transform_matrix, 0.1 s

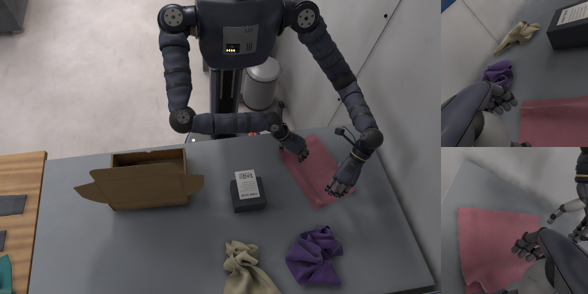R 417 185 81, -2 3 -100, 39 92 2, 60, tips 15 9 124, 21 84 125, 4 84 125, -13 85 122, -28 87 110. L 577 301 96, 1 -8 -100, -74 67 -6, 60, tips 15 -10 124, 21 -84 126, 4 -84 125, -13 -85 122, -28 -87 109. Base. Camera 987 -211 1196, -49 9 -87, 14 99 3
right matrix: -0.919 0.393 -0.017 0.417 0.393 0.919 0.026 0.185 0.026 0.017 -1.000 0.081; gripper: 0.060; thumb: 0.015 0.009 0.124; index: 0.021 0.084 0.125; middle: 0.004 0.084 0.125; ring: -0.013 0.085 0.122; little: -0.028 0.087 0.110
left matrix: -0.669 -0.743 0.009 0.577 -0.741 0.667 -0.078 0.301 0.052 -0.059 -0.997 0.096; gripper: 0.060; thumb: 0.015 -0.010 0.124; index: 0.021 -0.084 0.126; middle: 0.004 -0.084 0.125; ring: -0.013 -0.085 0.122; little: -0.028 -0.087 0.109
base: 0.000 0.000 0.000

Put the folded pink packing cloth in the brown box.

right matrix: -0.869 0.495 -0.017 0.428 0.494 0.869 0.036 0.189 0.032 0.023 -0.999 0.081; index: 0.021 0.085 0.125; ring: -0.012 0.085 0.122; little: -0.027 0.087 0.110
left matrix: -0.567 -0.823 0.021 0.565 -0.820 0.562 -0.103 0.316 0.074 -0.076 -0.994 0.101; thumb: 0.015 -0.009 0.124; index: 0.021 -0.085 0.126
